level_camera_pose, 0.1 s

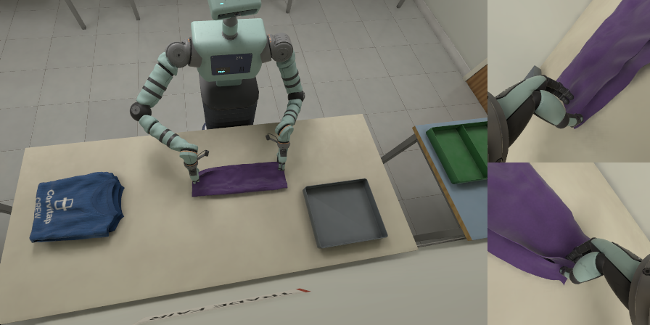R -166 1187 434, -1 96 28, 7 28 -96, 0, tips 14 36 102, 18 48 104, 4 48 104. L 264 1182 507, 1 99 -10, -11 10 99, 32, tips 13 -17 104, 17 -62 105, 3 -62 105. Base. Camera 1202, 6 92 40, 100 -6 0
R458797359499596528507528404000t500500500i500500500m500500500 L566795377501599490489510599032t500500500i500500500m500500500 B500500500

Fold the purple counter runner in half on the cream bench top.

R458797358499597526507526404000t501513494i499490496m500495498 L566796377501599489489511599034t500501500m500499500
